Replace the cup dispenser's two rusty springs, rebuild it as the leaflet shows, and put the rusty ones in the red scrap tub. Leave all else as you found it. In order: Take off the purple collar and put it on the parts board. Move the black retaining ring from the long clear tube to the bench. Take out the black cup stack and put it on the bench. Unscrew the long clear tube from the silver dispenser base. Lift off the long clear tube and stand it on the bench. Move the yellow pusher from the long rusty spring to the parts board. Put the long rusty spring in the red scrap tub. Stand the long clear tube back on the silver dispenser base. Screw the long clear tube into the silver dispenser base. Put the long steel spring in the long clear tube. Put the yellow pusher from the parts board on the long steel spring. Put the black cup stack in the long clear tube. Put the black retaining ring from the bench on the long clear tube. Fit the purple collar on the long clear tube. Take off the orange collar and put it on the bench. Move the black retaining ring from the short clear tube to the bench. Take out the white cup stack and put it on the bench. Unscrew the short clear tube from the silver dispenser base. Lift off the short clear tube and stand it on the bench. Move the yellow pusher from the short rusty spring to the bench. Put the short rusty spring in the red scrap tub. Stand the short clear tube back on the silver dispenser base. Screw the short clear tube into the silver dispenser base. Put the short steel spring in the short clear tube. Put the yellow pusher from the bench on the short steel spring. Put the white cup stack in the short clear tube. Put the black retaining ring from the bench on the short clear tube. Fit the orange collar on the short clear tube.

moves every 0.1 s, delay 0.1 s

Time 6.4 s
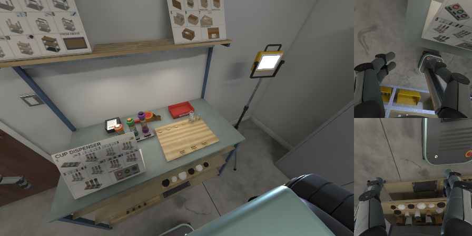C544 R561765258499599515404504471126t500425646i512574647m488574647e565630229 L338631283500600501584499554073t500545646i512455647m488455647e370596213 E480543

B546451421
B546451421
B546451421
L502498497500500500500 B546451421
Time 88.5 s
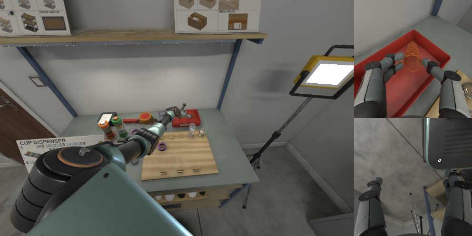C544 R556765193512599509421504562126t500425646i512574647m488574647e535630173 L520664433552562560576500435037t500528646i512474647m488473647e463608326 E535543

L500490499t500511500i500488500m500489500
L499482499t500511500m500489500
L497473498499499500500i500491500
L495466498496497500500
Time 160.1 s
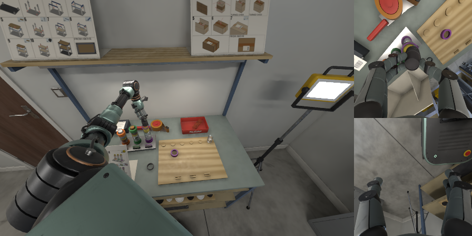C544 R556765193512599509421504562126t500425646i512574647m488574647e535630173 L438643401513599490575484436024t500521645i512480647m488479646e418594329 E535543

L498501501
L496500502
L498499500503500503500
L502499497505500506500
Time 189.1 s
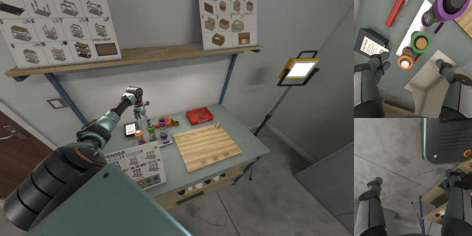C544 R556765193512599509421504562126t500425646i512574647m488574647e539630174 L439649399503600500578498437098t500558645i512444647m488443647e415598323 E535543

B462535476
B467530479
B472526483
B479519487
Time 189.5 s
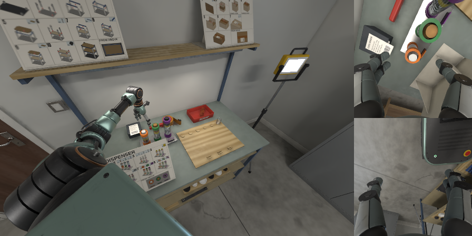C544 R557765193512599509421504562126t500425646i512574647m488574647e538630174 L439649399503600500578498437098t500558645i512444647m488443647e415598323 E535543

B485513491
B493507495
hold
hold
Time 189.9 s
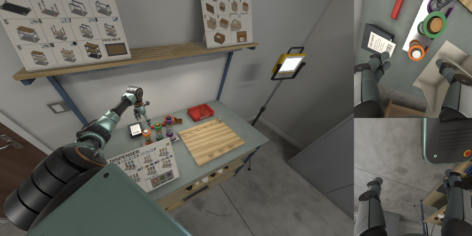C543 R557765193512599509421504562126t500425646i512574647m488574647e537630173 L439649399503600500578498437098t500558645i512444647m488443647e414598323 E535543

hold
hold
hold
hold
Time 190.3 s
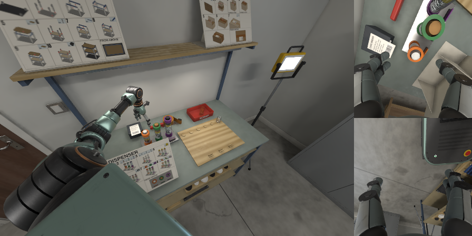C544 R556765193511599509421504562126t500425646i512574647m488574647e535630173 L438649398503600500578498437098t500558645i512444647m488443647e412598323 E535543

hold
hold
hold
L501504496
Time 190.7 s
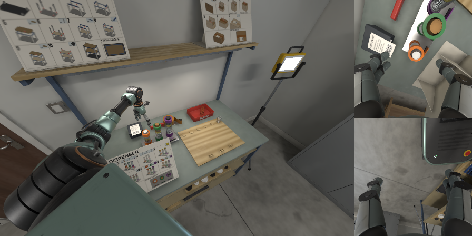C544 R556765193512599509421504562126t500425646i512574647m488574647e535630173 L438649399503600500578498437098t500558645i512444647m488443647e413598323 E535543

L501510493500501501500
L501516489500501502500
L501519488500502502500
L501516490
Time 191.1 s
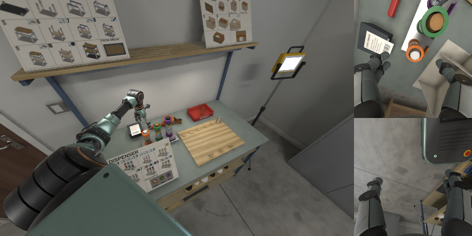C544 R556765193512599509421504562126t500425646i512574647m488574647e535630173 L439655396501600500577499436098t500558645i512444647m488443647e412600321 E535543

L501511493500501501500
L501505496
hold
hold
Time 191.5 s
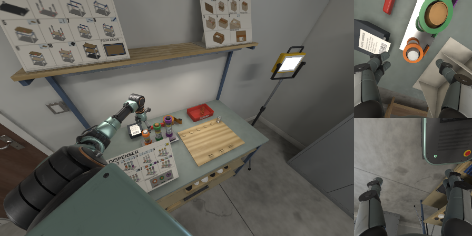C544 R556765193512599509421504562126t500425646i512574647m488574647e535630173 L439659394500600500576500435098t500558645i512444647m488443647e412602319 E535543

L500498498
L500499498t500493500i500504500m500504500
L500506498i500512500m500511500
L500514498t500492500m500512500
L501524497t500499500i500501500m500501500
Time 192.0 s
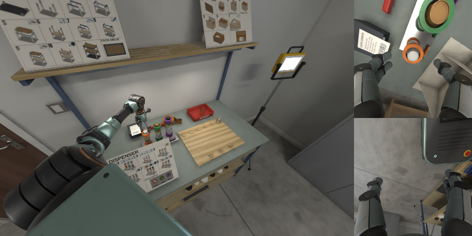C544 R556765193512599509421504562126t500425646i512574647m488574647e535630173 L439661394500600500576500435085t500552645i512451647m488450647e412602319 E535543

L501529497t500489500i500506500m500506500
L501525498t500500501i500502500m500503500
L500516499t500499500
L500507499i500502500
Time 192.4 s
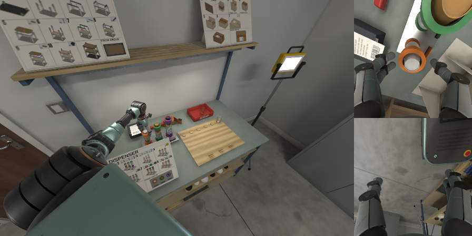C544 R556765193512599509421504562126t500425646i512574647m488574647e535630173 L439672393500600500576500435075t500547646i512455647m488455647e416607317 E535543

Lt500489499i500510499m500509499
L500499498t500498500i500500499m500501500
Li500497500m500498500
hold
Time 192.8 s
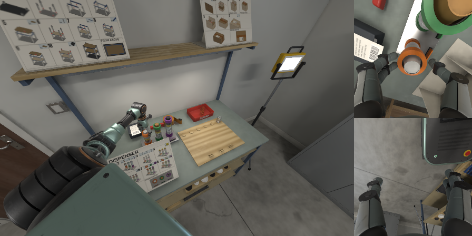C544 R556765193512599509421504562126t500425646i512574647m488574647e535630173 L439674393500600500576500435067t500543646i512459646m488459647e416607317 E535543

Lt500495500i500506501m500505500
Lt500488500i500512500m500512500
Lt500488500i500512500m500512500
Lt500488500i500512500m500512500
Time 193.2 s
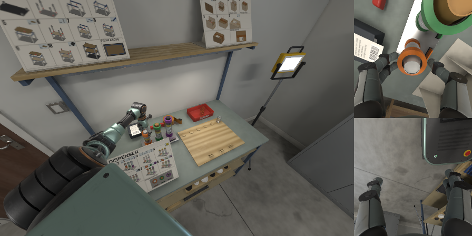C544 R556765193512599509421504562126t500425646i512574647m488574647e535630173 L439674393500600500576500435057t500538646i512464647m488464647e416607317 E535543

Lt500496499i500503499m500503499
Lt500486497i500511498m500510498
Lt500476492i500518495m500518495
Lt500474491i500521495m500521495
Lt500472491i500523494m500523494
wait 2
L500497499
L500495499
L501493499
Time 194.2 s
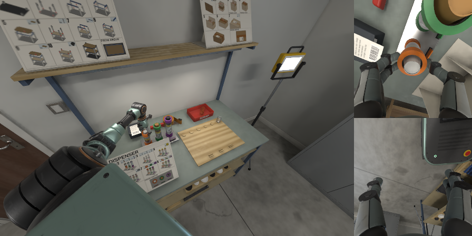C544 R556765193512599509421504562126t500425646i512574647m488574647e535630173 L439674393500600500576500435051t500534645i512466646m488466646e416607317 E535543

L501490499
L500487498
L499482498
L498475498
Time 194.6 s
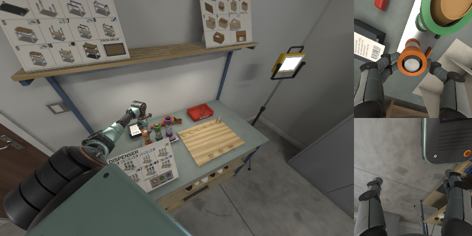C544 R556765193512599509421504562126t500425646i512574647m488574647e535630173 L439670393500600500576500435050t500534645i512466646m488466646e415606317 E535543

L495471497
L485478492
L473490487
L463507483
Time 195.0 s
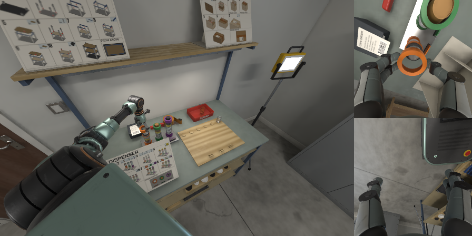C544 R556765193512599509421504562126t500425646i512574647m488574647e535630173 L436661392500600500576500435050t500534645i512466646m488466646e408601317 E535543

L458520481
L459531481
L462538481
L468542483
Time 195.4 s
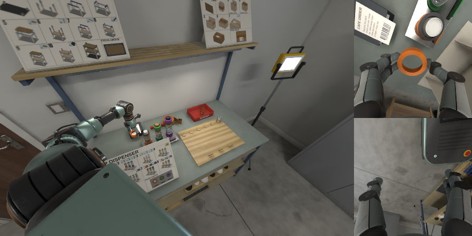C544 R556765193512599509421504562126t500425646i512574647m488574647e536630173 L419668385500600500576500435050t500534645i512466646m488466646e395591312 E535543

L473544486
L477549487
L480551489
L487546492
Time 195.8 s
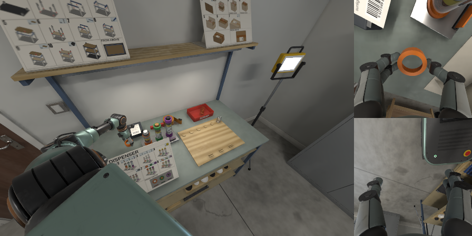C544 R556765193512599509421504562126t500425646i512574647m488574647e535630173 L407688379500600500576499435050t500534645i512466646m488466646e396598307 E535543

L493541495
L498530497
L501519498
L501508499
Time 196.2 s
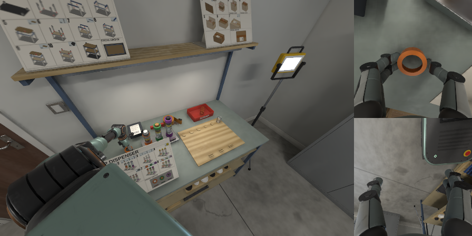C544 R556765193512599509421504562126t500425646i512574647m488574647e535630173 L403706377501600500576499435050t500534645i512466646m488466646e407608308 E535543

hold
L500499499
hold
Lt500479494i500518496m500518496
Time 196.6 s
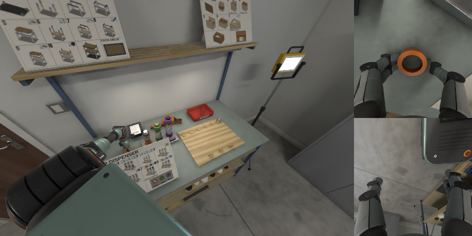C544 R556765193512599509421504562126t500425646i512574647m488574647e535630173 L403708377500600500576500435050t500534645i512466646m488466646e409609309 E535543

L501499499500499500500t500493499i500506499m500506499
L500499499500497500500t500501500i500499500m500499500
L500499499500497500500t500502500i500498500m500498500
L500497499500497500500t500503500i500497500m500497500
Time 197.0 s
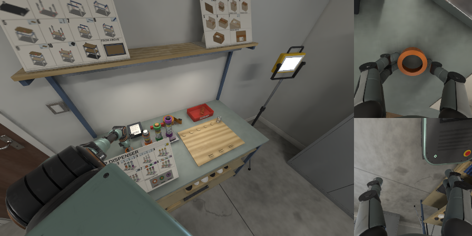C544 R556765193512599509421504562126t500425646i512574647m488574647e535630173 L403708377500600500578500437054t500536645i512465646m488465646e409609309 E535543

L500490499t500503500i500496500m500496500
L501481500t500505500i500496500m500496500
L505470502t500503500
L511461503t500502500m500499500
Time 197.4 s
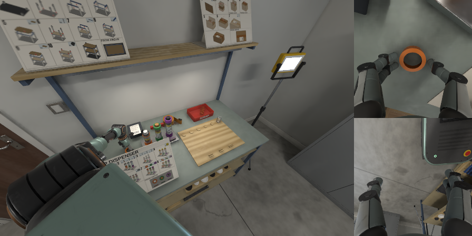C544 R556765193512599509421504562126t500425646i512574647m488574647e535630173 L403703377500600500579500439062t500540645i512461646m488461646e406608307 E535543

L522456506500501500500
L533455510
L539455514500502500500
L541457517
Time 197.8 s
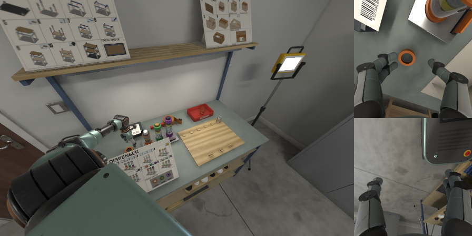C544 R556765193512599509421504562126t500425646i512574647m488574647e536630173 L413685381500600500578500438064t500541645i512460646m488460646e398600307 E535543

L541459517499501500500
L541460518499501499500
L537464517500501500500
L532467516500501500500
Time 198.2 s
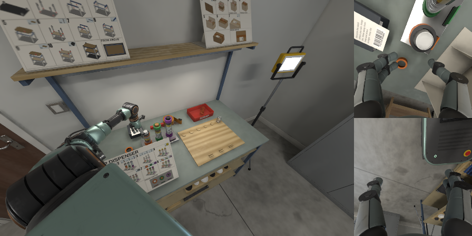C544 R556765193512599509421504562126t500425646i512574647m488574647e535630173 L430668388500600500577500436064t500541645i512460646m488460646e403600313 E535543

L523475511
L514484506
L507492502
hold
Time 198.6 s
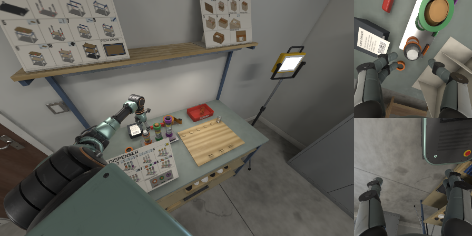C544 R556765193512599509421504562126t500425646i512574647m488574647e535630173 L439659393500600500576500436064t500541645i512460646m488460646e410602318 E535543

hold
L500506499
L500514499
L500522498
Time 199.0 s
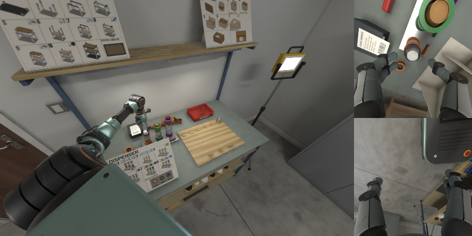C544 R556765193512599509421504562126t500425646i512574647m488574647e535630173 L439661393500600500576500436064t500541645i512460646m488460646e412602319 E535543

L500526498501500500500
L500524498
L500515499
L501507499
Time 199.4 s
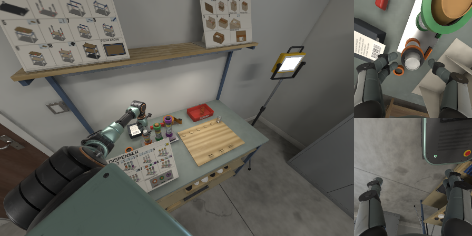C544 R556765193512599509421504562126t500425646i512574647m488574647e535630173 L439671393500600500576500436064t500541645i512460646m488460646e415606317 E535543

hold
hold
hold
Lt500492500i500508500m500508500
Lt500488500i500512500m500512500
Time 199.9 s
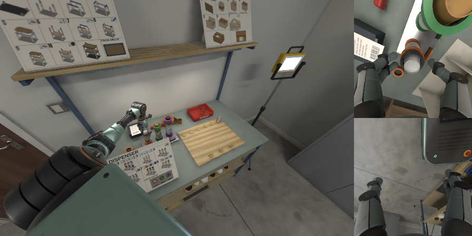C544 R556765193512599509421504562126t500425646i512574647m488574647e535630173 L439673393500600500576500436063t500541645i512460646m488460646e416607317 E535543

Lt500488500i500512500m500512500
Lt500489500i500512500m500511500
Lt500497499i500502499m500502499
Lt500491497i500505498m500506498
Lt500486495i500509497m500510497
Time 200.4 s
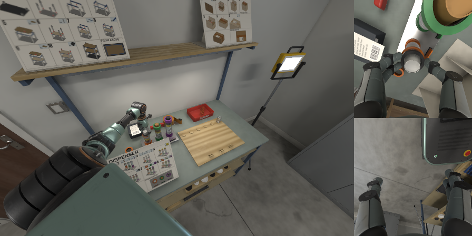C544 R556765193512599509421504562126t500425646i512574647m488574647e535630173 L439673393500600500576500436044t500532646i512470647m488470647e416607317 E535543

Lt500486496
Lt500486497i500511498m500512498
hold
hold
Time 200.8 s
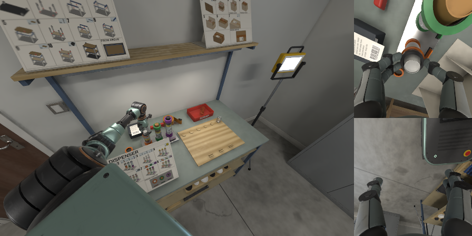C544 R556765193512599509421504562126t500425646i512574647m488574647e535630173 L439673393500600500576500436043t500530645i512470646m488469646e416607317 E535543

L500491499
L500482499
L499473498
L497469496
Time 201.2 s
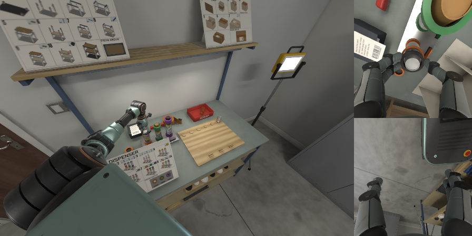C544 R556765193512599509421504562126t500425646i512574647m488574647e535630173 L439669393500600500576500435043t500530645i512471646m488470647e414606317 E535543

L488475491
L478488485
L469503479
L462515474
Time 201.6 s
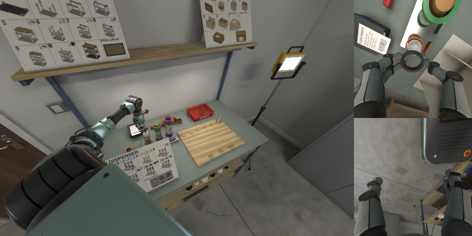C544 R556765193512599509421504562126t500425646i512574647m488574647e535630173 L434660390500600501576501436043t500530645i512471646m488470647e404598316 E535543

L461524470
L463528470
L465532470
L468534471
